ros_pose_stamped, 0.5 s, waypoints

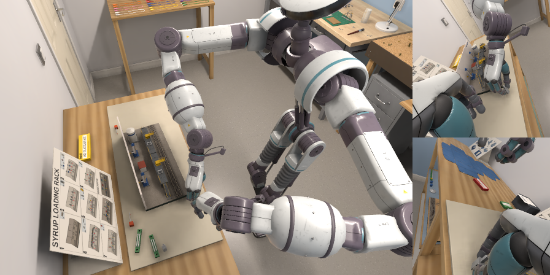R 540 204 920, 3 5 -100, 58 81 6, 2, tips 22 43 153, 24 75 155, 9 54 93. L 541 400 1082, 0 0 -100, -42 91 0, 51, tips 22 -22 153, 30 -93 155, 6 -94 155. Base. Camera 686 809 1958, -21 -64 -74, -95 31 -1
right_pose: {position: {x: 0.5403, y: 0.2041, z: 0.9200}, orientation: {x: 0.304, y: 0.952, z: 0.027, w: 0.010}}
right_gripper: {position: 0.0016}
right_thumb: {thumb_x: 0.0216, thumb_y: 0.0426, thumb_z: 0.1534}
right_index: {index_x: 0.0242, index_y: 0.0750, index_z: 0.1549}
right_middle: {middle_x: 0.0088, middle_y: 0.0543, middle_z: 0.0933}
left_pose: {position: {x: 0.5411, y: 0.4000, z: 1.0816}, orientation: {x: -0.215, y: 0.977, z: 0.000, w: 0.001}}
left_gripper: {position: 0.0509}
left_thumb: {thumb_x: 0.0218, thumb_y: -0.0221, thumb_z: 0.1533}
left_index: {index_x: 0.0301, index_y: -0.0933, index_z: 0.1547}
left_middle: {middle_x: 0.0060, middle_y: -0.0935, middle_z: 0.1546}
base: {forward: 0.0000, left: 0.0000, turn_left: 0.000}

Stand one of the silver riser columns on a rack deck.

right_pose: {position: {x: 0.5394, y: 0.2043, z: 0.9341}, orientation: {x: 0.304, y: 0.952, z: 0.027, w: 0.010}}
right_gripper: {position: 0.0000}
right_thumb: {thumb_x: 0.0215, thumb_y: 0.0473, thumb_z: 0.1524}
right_index: {index_x: 0.0238, index_y: 0.0706, index_z: 0.1539}
right_middle: {middle_x: 0.0088, middle_y: 0.0538, middle_z: 0.0883}
left_pose: {position: {x: 0.5412, y: 0.4001, z: 1.0814}, orientation: {x: -0.215, y: 0.977, z: 0.000, w: 0.001}}
left_thumb: {thumb_x: 0.0219, thumb_y: -0.0216, thumb_z: 0.1533}
left_middle: {middle_x: 0.0060, middle_y: -0.0939, middle_z: 0.1546}
base: {forward: -0.0001, left: 0.0001, turn_left: 0.000}
